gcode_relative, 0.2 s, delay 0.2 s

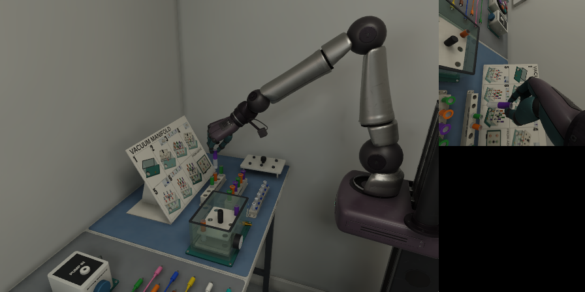R 579 91 228, 44 -26 -86, 53 85 1, 3, tips 15 33 124, 16 58 126, 6 44 64, -10 41 57, -22 41 52. Base. Camera 112 912 643, 44 -81 -39, -88 -48 -1

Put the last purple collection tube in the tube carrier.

G91 G1 X-21.1 Y35.8 Z-10.2 A-0.1 B-0.1 C2.4 S0.0
